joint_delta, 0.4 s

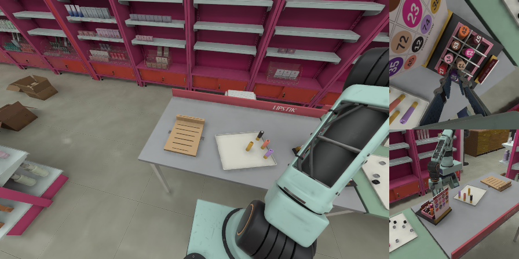R joints 24 44 -31 91 26 53 -34, 414 -389 92, 0 -1 -100, -49 -87 1, 20. Torso joints 361. Base. Camera -5 152 672, 62 14 -77, 22 -98 0

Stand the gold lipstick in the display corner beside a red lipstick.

R501501501501500497499511
